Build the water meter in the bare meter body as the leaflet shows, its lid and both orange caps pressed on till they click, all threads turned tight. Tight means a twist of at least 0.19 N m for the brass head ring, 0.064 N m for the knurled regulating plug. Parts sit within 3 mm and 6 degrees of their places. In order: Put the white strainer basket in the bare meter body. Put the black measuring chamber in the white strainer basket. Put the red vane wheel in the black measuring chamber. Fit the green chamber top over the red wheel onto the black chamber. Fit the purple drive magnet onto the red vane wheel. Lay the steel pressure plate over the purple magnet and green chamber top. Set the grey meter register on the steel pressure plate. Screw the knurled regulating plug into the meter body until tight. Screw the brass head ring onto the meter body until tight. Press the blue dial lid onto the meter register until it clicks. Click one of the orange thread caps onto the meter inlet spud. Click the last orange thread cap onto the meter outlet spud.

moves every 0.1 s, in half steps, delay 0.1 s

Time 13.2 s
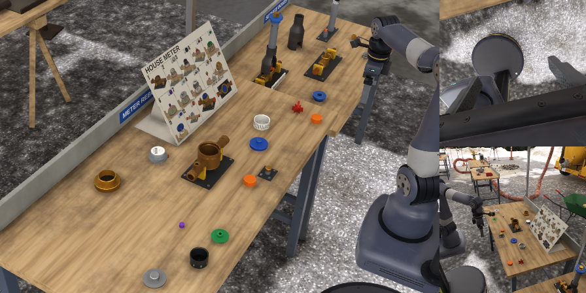C540 R635762635500600499543500590110e659685556

hold
B503502500
B509508498
B518515496
B528522495
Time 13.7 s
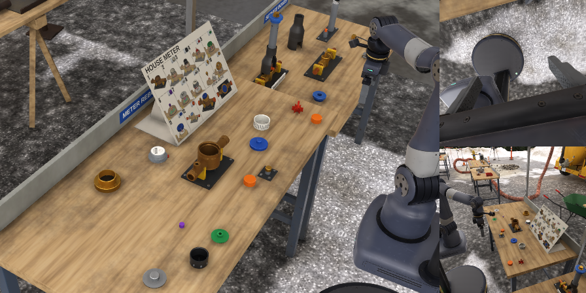C540 R633762634500600499544501590110e657685555

B536528494
B542533493
B546537492
B549540492
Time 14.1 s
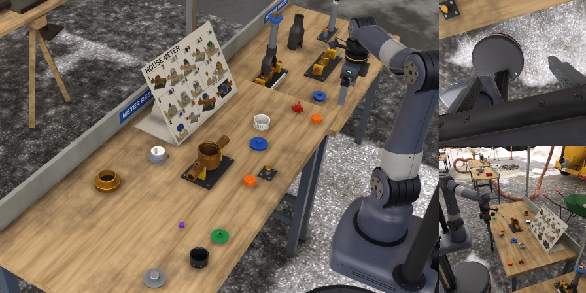C540 R614761631500600499546501589110e639685551

B550540491
B550539491
B548537492
B543534493
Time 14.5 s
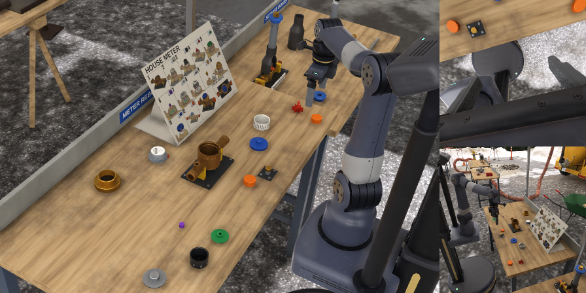C540 R588762626500600499548500588110e611685546

B537529494
B529524495
B520517496
B512510497
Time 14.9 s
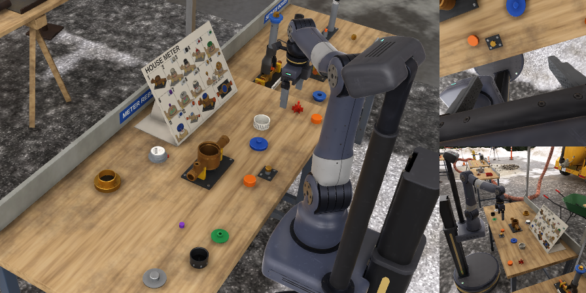C540 R571762623501600499549500587110e591685543

hold
hold
hold
hold
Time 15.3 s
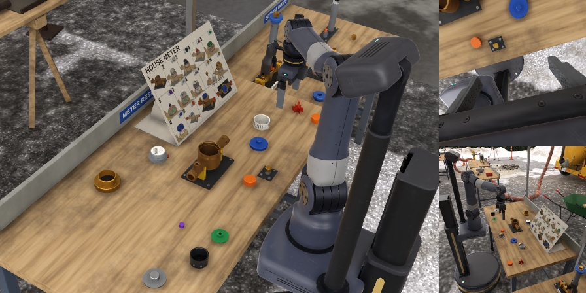C540 R569762623500600499550500587110e587685542

hold
R497510515
R493522532500500500460
R489542553500500500460
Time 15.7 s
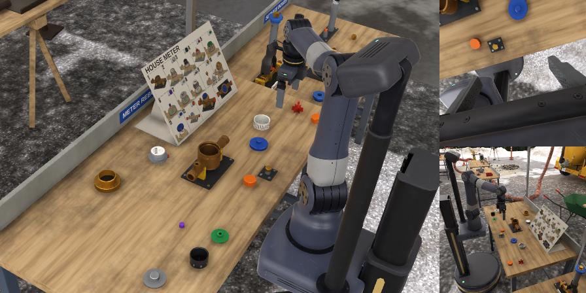C540 R569763625500600499550500587110e587685543

R485558567500500500460
R484568575500500500460
R484568575501500502460
R484566575503500500460
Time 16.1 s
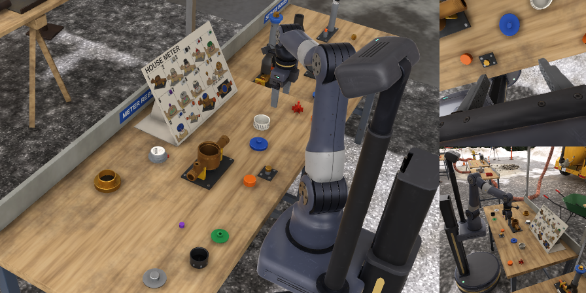C540 R565776639500600499550501587078e583688560

R484568578503500500460
R482568576503500500460
R484568575500500500461
R484568575
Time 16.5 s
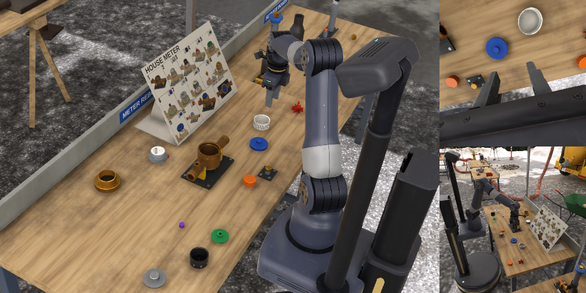C540 R562791656500600500550500587042e579696578

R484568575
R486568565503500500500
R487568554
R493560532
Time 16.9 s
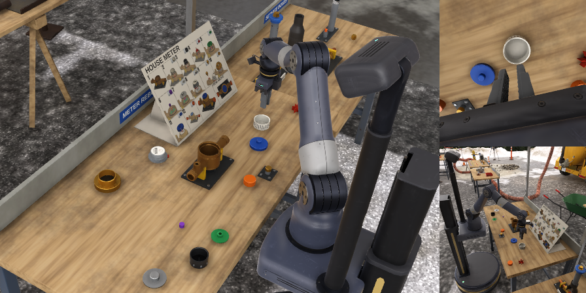C540 R558807672500600499550501587016e575709596

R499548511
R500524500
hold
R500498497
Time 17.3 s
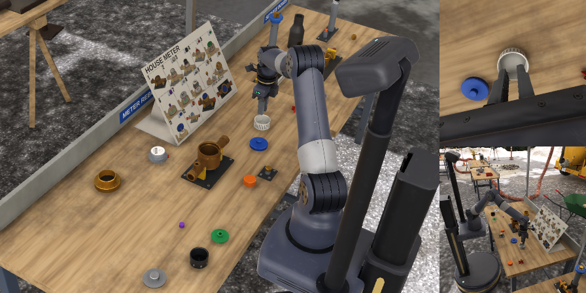C540 R558815675500600500550500587016e574715602

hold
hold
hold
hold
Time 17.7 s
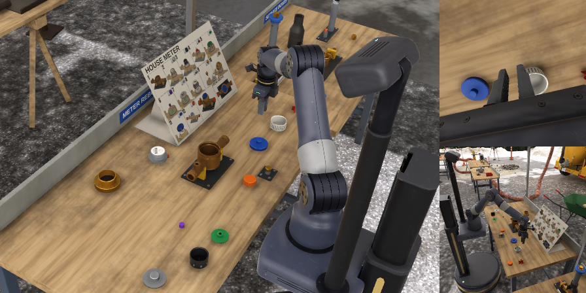C540 R558815674500600500550500587016e574715602

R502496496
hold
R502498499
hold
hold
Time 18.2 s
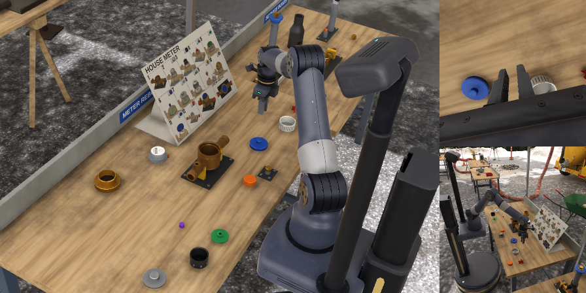C540 R558815674500600500550500587016e574715602

R513496497
R529494497
R553496498
R570502497
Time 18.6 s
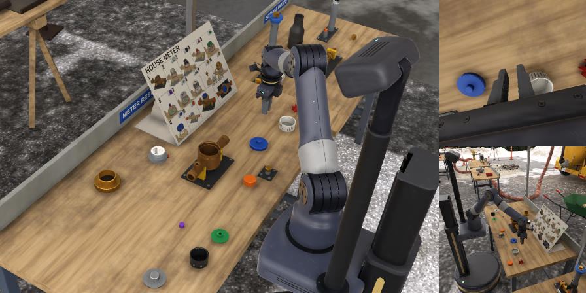C540 R562814674500600500550500587016e575714602

R580506497
R574506496500498500500
R557508497
R534508498
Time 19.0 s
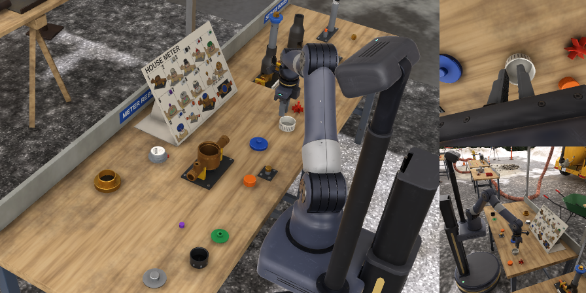C540 R578816674500600500549500587016e583713601

R514506499
hold
hold
hold
R502498499
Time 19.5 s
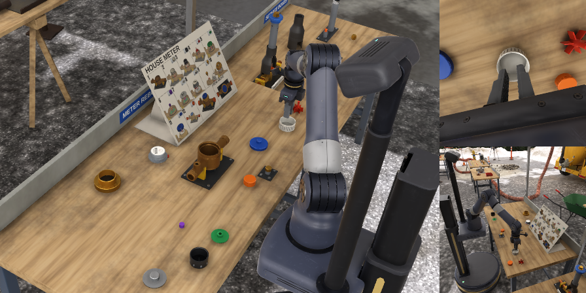C540 R581817674500600500549500587016e585713602

R502502499
R502516496503500500500
R505530493503502500500
R505534496503502500500
R502530499503500500518
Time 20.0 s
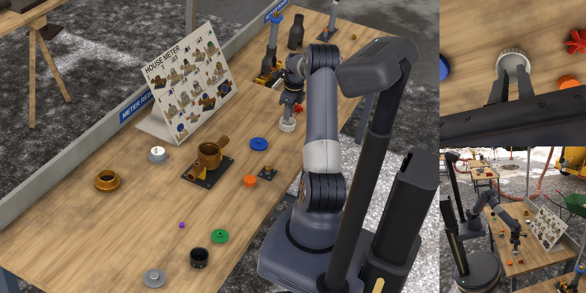C540 R582821673500600501549499587016e585714603

R499518498500500500500
hold
hold
hold
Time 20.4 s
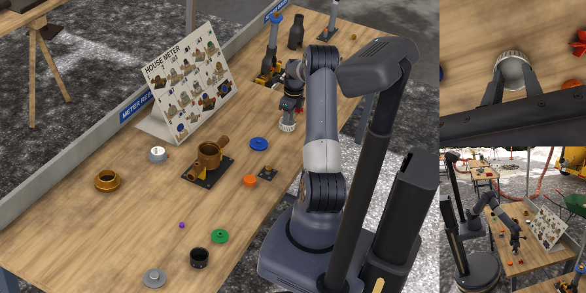C540 R582825673500600501550499587032e585715604

hold
R500476497
R500450497
R495424494
R485412484
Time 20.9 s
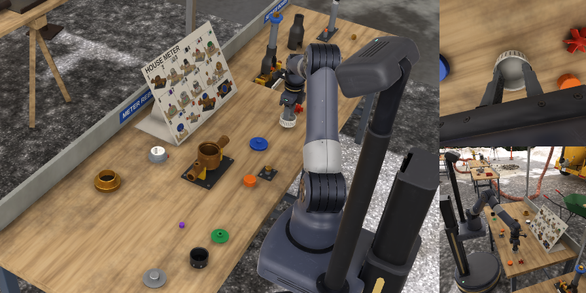C540 R582818673500600501550499587032e585713602

R460428463
R438456443
R424474433
R422480430
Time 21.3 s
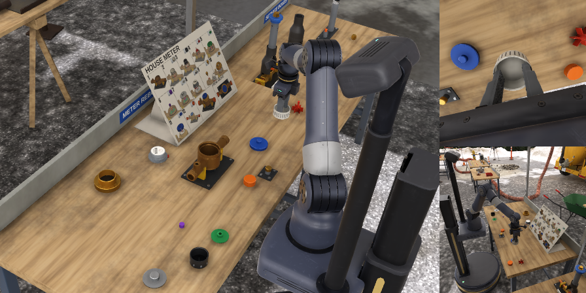C540 R572805664500600502550499587032e582704592

R422484430
R420486431
R423486431
R422486430
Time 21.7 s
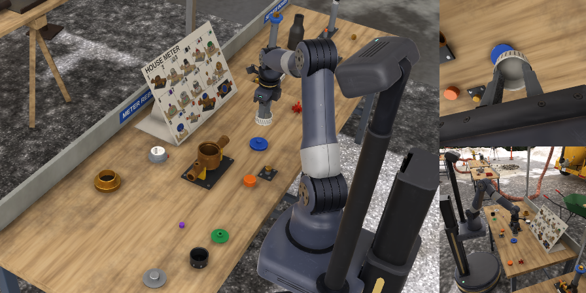C540 R554801649500600502550498587032e576698581

R422484430
R420484431
R421486432498500501500
R424486433
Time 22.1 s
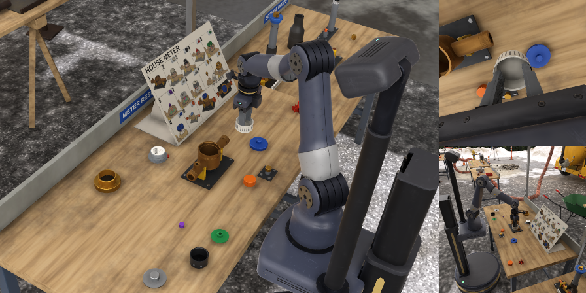C540 R537798634501600502550498587032e571694571

R423484431
R423486431
R423486431
R431490438498500501500
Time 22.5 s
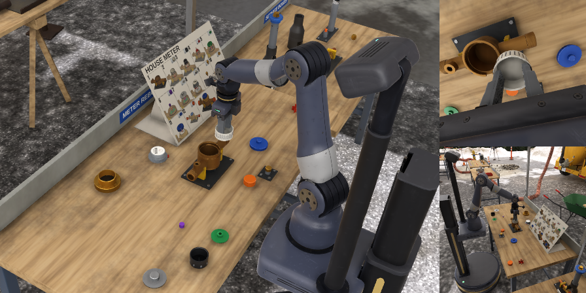C540 R520795619501600502550498587032e567692563

R452508457
R476524481
R492520494
hold
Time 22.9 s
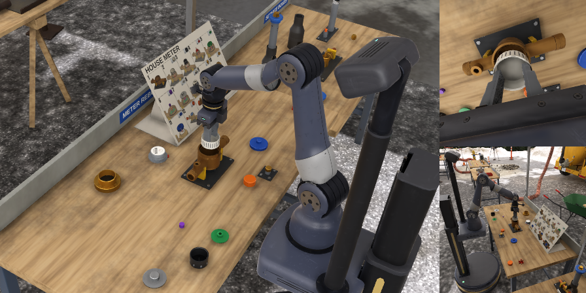C540 R511798611501600501550499587032e563692561

hold
hold
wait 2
R503500503
hold
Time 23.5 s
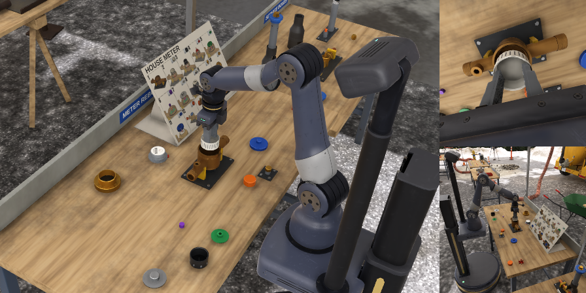C540 R511798611500600501550499587032e562693561

hold
hold
R500516497
R499530496497500500500
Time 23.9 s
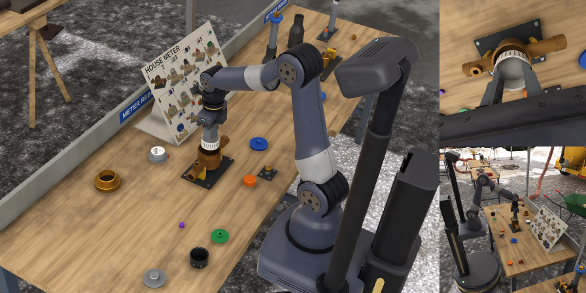C540 R511798611500600501550499587032e562693561

R499530496
R500526500
R502528499
R502532499
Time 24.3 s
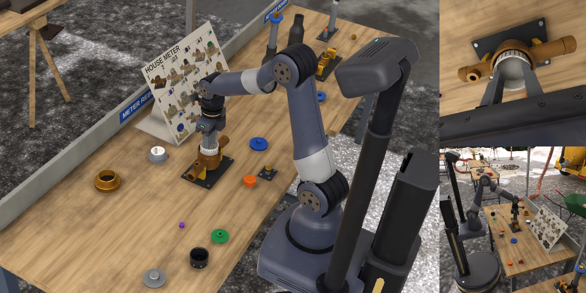C540 R510805610500600500550500587032e559694564

R502538499
R501542502
R501534502
R502524499
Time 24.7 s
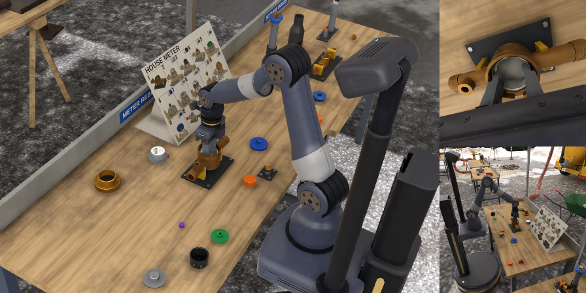C540 R510814610501600500550500587032e556697567

hold
R502502499
hold
hold
R500502500500500500496
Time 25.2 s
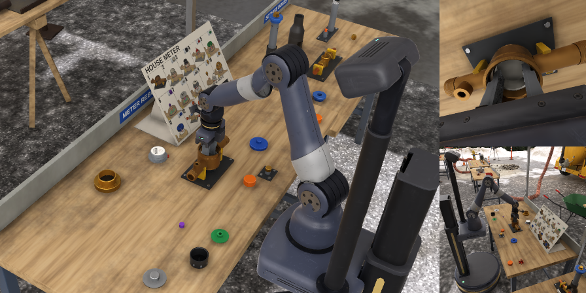C540 R510816610500600500550500587032e555698568

hold
R500502500500500500496
R503498500500500500496
R503498500
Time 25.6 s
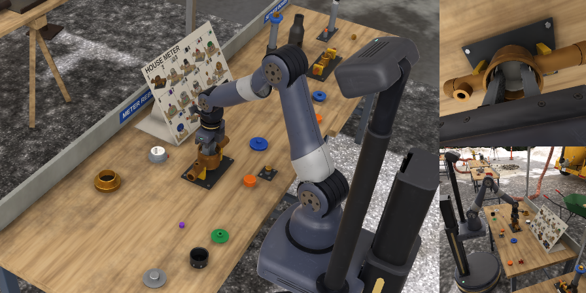C540 R510816610501600500550499587024e554698568

hold
hold
hold
R502474499
R501448494500500500497
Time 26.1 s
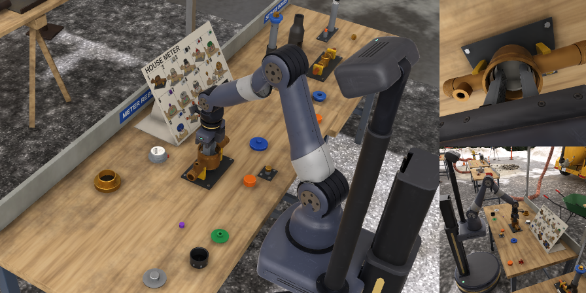C540 R511816610501600500550500587024e554698568

R501428476499500498500
R502422455496502495496
R500436428495502494500
R497458404494502492496
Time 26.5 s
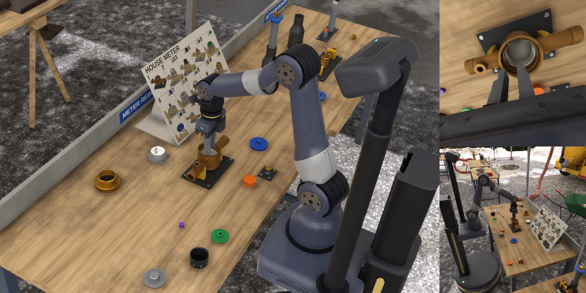C540 R510800604502600499551500586017e561693561

R493484397495502494500
R492500393
R492514395499500498500
R490522397
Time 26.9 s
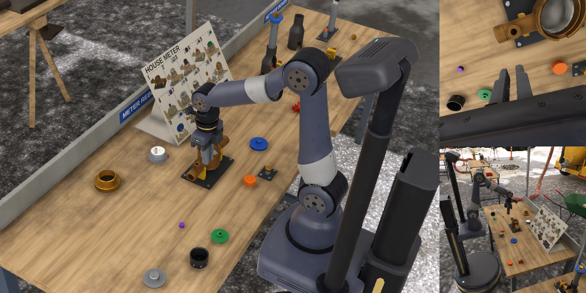C540 R509798581506600497551499586013e565689550

R488524396
R489524395
R489524395498498501500
R490522397
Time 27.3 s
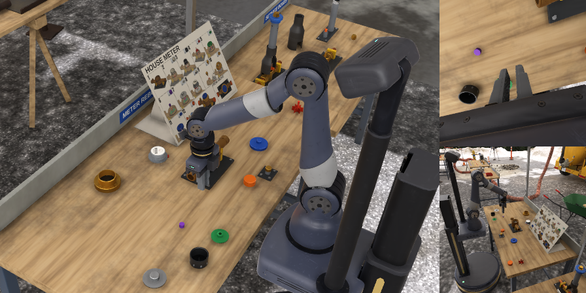C540 R506803558507600497551499586013e565689544

R492522395500500503500
R493518394499500506500
R495514393499498506500
R496512397502498506500
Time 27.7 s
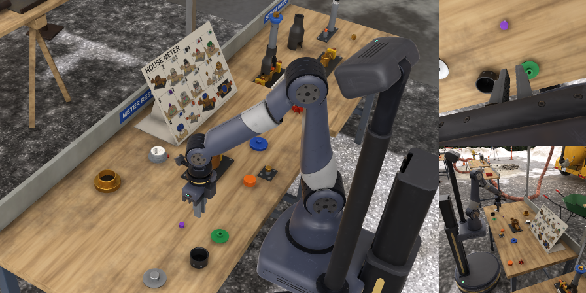C540 R505807535504600498550500586013e563689537

R499518400502498506500
R499524413501498507500
R498536447
R499542480
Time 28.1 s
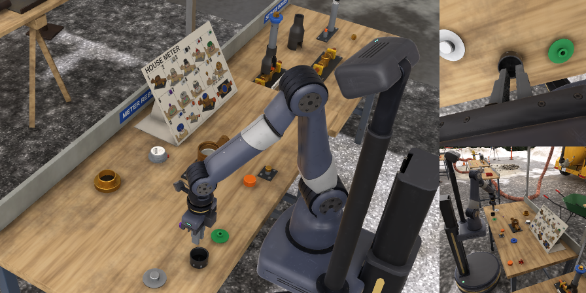C540 R504812515500600501549500587013e561690530

R500528497
hold
hold
hold
R507516502500502500500
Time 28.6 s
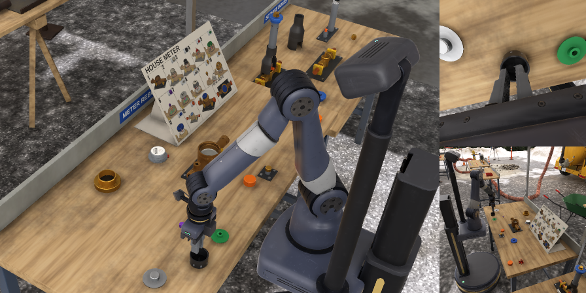C540 R504816513500600500549500587013e556692528

R513534500
R510540500
R506534501502500499514
R501520502
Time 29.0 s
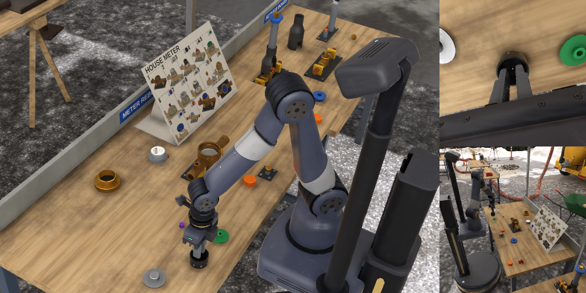C540 R506822513500600500550500587013e552693526

hold
hold
hold
hold
R501476502
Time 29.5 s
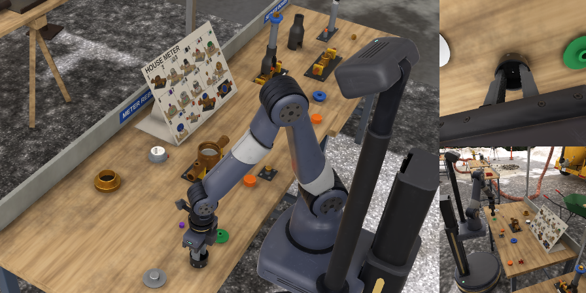C540 R506825513500600501550499587024e549695525

R503450503
R503424510
R505412525
R506430557
